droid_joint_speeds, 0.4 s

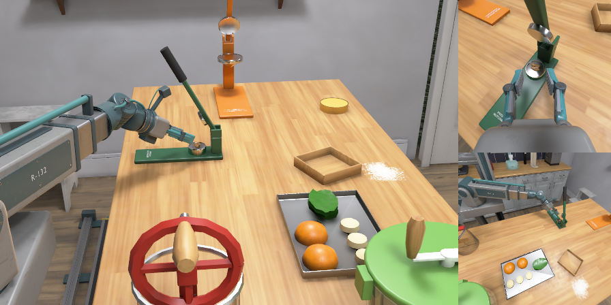R joints -69 85 61 49 -45 -42 -124, 410 642 76, 69 49 -53, 58 -81 0, 44. Torso joints 669. Camera 439 -736 689, 6 90 -44, 100 -8 -1

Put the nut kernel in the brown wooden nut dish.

[0.00, 0.00, 0.001, 0.001, 0.00, 0.00, 0.00, 0.55, 0.000]
